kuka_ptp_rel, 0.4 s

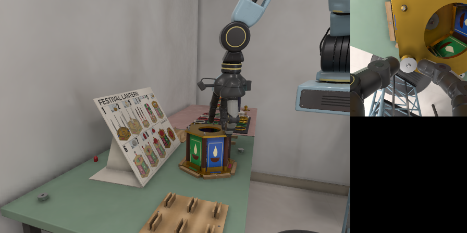R joints -84 28 -36 134 25 26 81, 355 338 165, 6 -8 -100, 61 -79 9, 24, tips 0 -25 176, 30 95 176, 0 22 178, -30 103 173. Torso joints 567. Camera 88 1027 357, 55 -81 -21, -82 -57 0

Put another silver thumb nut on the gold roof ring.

PTP_REL {A1 -4.37, A2 -4.66, A3 -4.68, A4 -0.84, A5 -6.10, A6 5.07, A7 5.17}
GRIP(39.3)
SET_thumb({thumb_x 0.0, thumb_y -5.8, thumb_z 0.1})
SET_index({index_x 0.0, index_y 22.2, index_z -13.6})
SET_middle({middle_x 0.0, middle_y 5.4, middle_z -0.5})
SET_ring({ring_x 0.0, ring_y 11.3, ring_z -7.5})
